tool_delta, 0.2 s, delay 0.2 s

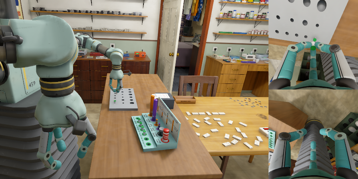R -137 289 323, 1 100 0, -99 1 -16, 43, tips 0 -29 147, 26 15 147, -25 15 146. L -99 481 1163, 1 100 0, 72 -1 -69, 9, tips 0 13 146, 11 -7 145, -10 -6 145. Base. Camera 592, 2 37 93, 100 -4 0

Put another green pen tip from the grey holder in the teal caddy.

R500499500500500500501t500500500i500500500m500500500 L463597486500500509491t500495498i494503497m506504497 B500500500
